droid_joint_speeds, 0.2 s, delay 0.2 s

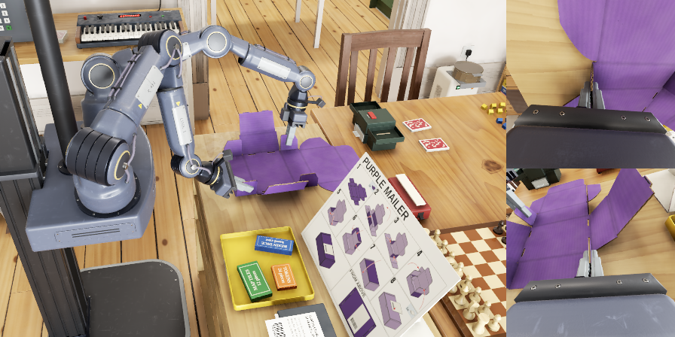R joints -60 86 -32 125 24 -54 38, 449 -30 796, 82 10 -57, 2 -99 -13, 2. L joints 4 78 1 37 -13 75 3, 633 184 795, -18 -16 -97, 2 -99 16, 2. Torso joints 535. Base. Camera 190 -1141 1764, 19 76 -62, 98 -21 3

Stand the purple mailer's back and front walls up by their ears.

[0.29, -0.66, -0.07, -0.19, -0.68, 1.16, -0.17, 1.00, -0.03, -0.43, -0.04, 0.89, -0.08, -0.87, 0.08, 1.00, -0.004, 0.000, 0.000, 0.00]
